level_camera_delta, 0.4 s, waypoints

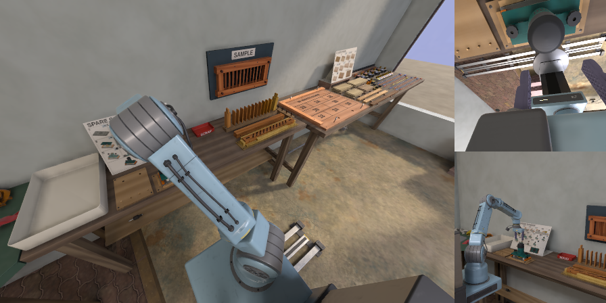R -297 492 491, 0 100 0, 84 0 54, 67. Base. Camera 682, 0 70 72, 100 0 0

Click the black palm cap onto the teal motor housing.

R525478464500500500500
